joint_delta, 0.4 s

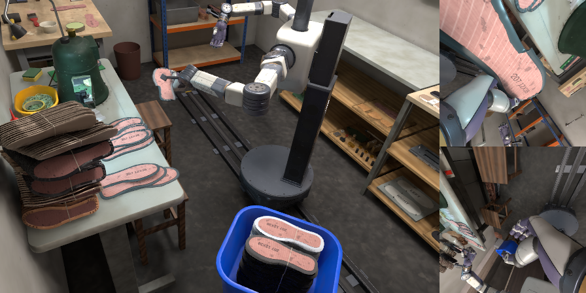R joints 92 52 -96 88 -36 65 -87, 543 -108 920, -26 97 2, 13 5 -99, 47, tips 15 16 124, 21 78 126, 4 77 125, -12 78 122, -28 80 109. L joints 68 101 -73 117 -56 34 -49, 503 377 936, 73 -68 4, -11 -6 99, 0, tips 15 -37 124, 20 -49 125, 4 -49 123, -12 -46 120, -28 -49 109. Torso joints 543. Base. Camera -275 1541 1706, 31 -69 -65, -89 -45 6

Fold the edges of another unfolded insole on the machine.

R497495504492504526482501t500500500i500500500m500500500r500500500l500500500 L496418533563506560464500t502494498i500506498m500497501r500499501l500499500 B500500500
